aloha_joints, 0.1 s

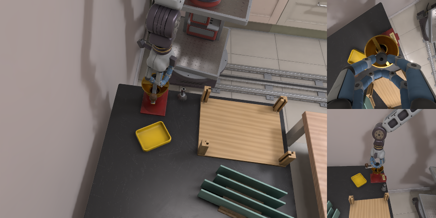R joints 5 34 103 0 43 -169, 834 -45 185, 0 1 -100, -96 28 0, 20, tips 18 -17 146, 18 18 146, -18 5 141, -18 -5 141. Torso joints 413. Base. Camera 1398 95 929, -52 -11 -85, -29 96 6
[0.084, 0.587, 1.803, 0.009, 0.749, -2.947, 0.16, 0.018, -0.017, 0.146, 0.018, 0.018, 0.146, -0.018, 0.005, 0.141, -0.018, -0.005, 0.141, 0.413, 0.000, 0.000, 0.000]

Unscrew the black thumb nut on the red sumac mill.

[0.084, 0.585, 1.802, 0.008, 0.750, -2.929, 0.05, 0.018, -0.008, 0.143, 0.018, 0.005, 0.142, -0.018, -0.003, 0.138, -0.018, 0.003, 0.138, 0.413, 0.000, 0.000, 0.000]
